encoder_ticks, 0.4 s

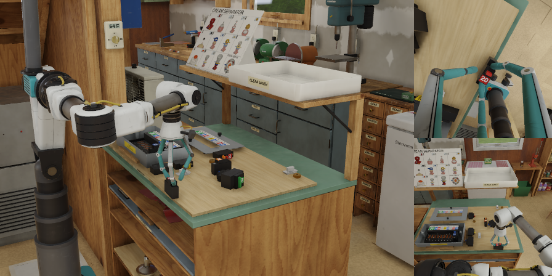R joints 99 95 -94 123 -90 92 32, 334 -402 938, 1 0 -100, -100 8 -1, 39, tips 0 -21 198, 27 11 199, -26 11 199. Torso joints 332. Base. Camera -300 -1802 1558, 46 84 -30, 88 -48 -1
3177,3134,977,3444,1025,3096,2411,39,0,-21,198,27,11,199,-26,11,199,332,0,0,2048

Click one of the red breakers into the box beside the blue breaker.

3203,3127,1032,3436,1069,3164,2413,21,0,-18,197,11,6,195,-12,7,195,333,0,0,2048
